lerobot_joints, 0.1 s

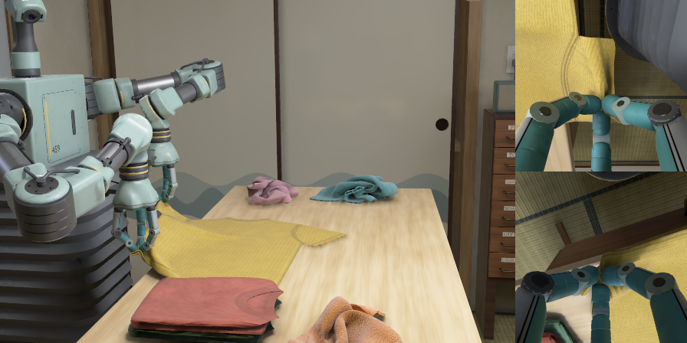R joints 63 43 -64 135 -153 139 171, 356 -186 878, 0 0 -100, 75 66 0, 3, tips 0 -10 144, 8 5 143, -8 4 143. L joints 101 33 -104 144 -119 93 -69, 300 125 906, 0 0 -100, -87 -50 0, 1, tips 0 10 144, 7 -4 144, -7 -4 143. Torso joints 325. Base. Camera 850 -1367 1290, -19 96 -20, 98 19 -3
{"right_j1.pos": 63.4, "right_j2.pos": 43.4, "right_j3.pos": -63.9, "right_j4.pos": 134.6, "right_j5.pos": -152.6, "right_j6.pos": 138.8, "right_j7.pos": 170.6, "right_grip.pos": 2, "right_thumb_x.pos": 0.0, "right_thumb_y.pos": -10.3, "right_thumb_z.pos": 144.1, "right_index_x.pos": 8.2, "right_index_y.pos": 5.0, "right_index_z.pos": 143.4, "right_middle_x.pos": -7.7, "right_middle_y.pos": 4.1, "right_middle_z.pos": 143.1, "left_j1.pos": 100.7, "left_j2.pos": 33.2, "left_j3.pos": -103.9, "left_j4.pos": 143.6, "left_j5.pos": -119.2, "left_j6.pos": 93.3, "left_j7.pos": -68.5, "left_grip.pos": 1, "left_thumb_x.pos": 0.0, "left_thumb_y.pos": 9.6, "left_thumb_z.pos": 143.6, "left_index_x.pos": 7.1, "left_index_y.pos": -4.1, "left_index_z.pos": 143.6, "left_middle_x.pos": -7.2, "left_middle_y.pos": -3.7, "left_middle_z.pos": 143.2, "t1.pos": 325.2, "forward.pos": 0.0, "left.pos": 0.0, "turn_left.pos": 0.0}

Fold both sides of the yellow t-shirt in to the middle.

{"right_j1.pos": 63.8, "right_j2.pos": 43.4, "right_j3.pos": -63.8, "right_j4.pos": 134.0, "right_j5.pos": -152.3, "right_j6.pos": 138.7, "right_j7.pos": 170.1, "right_grip.pos": 7, "right_thumb_x.pos": 0.0, "right_thumb_y.pos": 7.6, "right_thumb_z.pos": 133.1, "right_index_x.pos": -13.5, "right_index_y.pos": -8.0, "right_index_z.pos": 127.1, "right_middle_x.pos": 13.4, "right_middle_y.pos": -7.5, "right_middle_z.pos": 127.7, "left_j1.pos": 101.9, "left_j2.pos": 33.5, "left_j3.pos": -103.4, "left_j4.pos": 141.2, "left_j5.pos": -117.2, "left_j6.pos": 93.3, "left_j7.pos": -71.5, "left_grip.pos": 8, "left_thumb_x.pos": 0.0, "left_thumb_y.pos": -6.6, "left_thumb_z.pos": 133.8, "left_index_x.pos": -14.8, "left_index_y.pos": 8.0, "left_index_z.pos": 126.2, "left_middle_x.pos": 13.9, "left_middle_y.pos": 8.1, "left_middle_z.pos": 127.6, "t1.pos": 325.2, "forward.pos": 0.0, "left.pos": 0.2, "turn_left.pos": 0.0}
